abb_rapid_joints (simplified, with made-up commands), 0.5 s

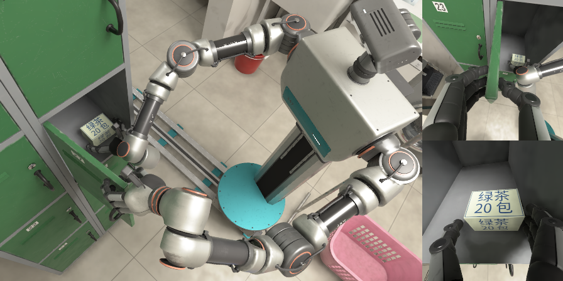R joints 82 14 -114 57 -139 91 33, 723 -314 43, 38 -78 -49, -91 -41 -4, 115, tips 0 -66 146, 23 67 147, 0 67 147, -23 67 147. L joints 75 10 -32 61 -114 80 -119, 753 5 379, 40 -66 -64, -87 -50 -4, 12, tips 0 15 144, 23 -14 146, 0 -14 146, -23 -14 146. Torso joints 825. Base. Camera 782 268 1108, -35 -34 -87, -88 45 18
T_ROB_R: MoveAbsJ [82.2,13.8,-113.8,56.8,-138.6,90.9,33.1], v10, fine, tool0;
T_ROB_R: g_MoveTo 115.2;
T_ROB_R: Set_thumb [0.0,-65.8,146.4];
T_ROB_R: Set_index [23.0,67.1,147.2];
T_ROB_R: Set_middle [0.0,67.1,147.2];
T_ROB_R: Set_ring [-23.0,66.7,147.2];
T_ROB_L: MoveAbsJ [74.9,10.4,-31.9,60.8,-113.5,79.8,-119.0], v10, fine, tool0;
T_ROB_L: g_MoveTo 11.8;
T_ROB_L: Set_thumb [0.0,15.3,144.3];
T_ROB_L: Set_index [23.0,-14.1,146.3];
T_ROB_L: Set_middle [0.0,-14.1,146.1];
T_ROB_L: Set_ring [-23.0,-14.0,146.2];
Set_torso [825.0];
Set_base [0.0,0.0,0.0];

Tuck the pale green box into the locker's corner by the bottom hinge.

T_ROB_R: MoveAbsJ [82.4,15.2,-114.0,56.1,-138.9,89.1,32.1], v40, fine, tool0;
T_ROB_R: g_MoveTo 109.3;
T_ROB_R: Set_thumb [0.0,-64.1,145.8];
T_ROB_R: Set_index [23.0,64.6,147.0];
T_ROB_R: Set_middle [0.0,65.0,147.0];
T_ROB_R: Set_ring [-23.0,64.6,146.9];
T_ROB_L: g_MoveTo 0.0;
T_ROB_L: Set_thumb [0.0,5.2,140.2];
T_ROB_L: Set_index [23.0,-9.0,144.5];
T_ROB_L: Set_middle [0.0,-9.9,144.7];
T_ROB_L: Set_ring [-23.0,-8.9,144.4];
Set_base [0.1,-0.2,0.0];
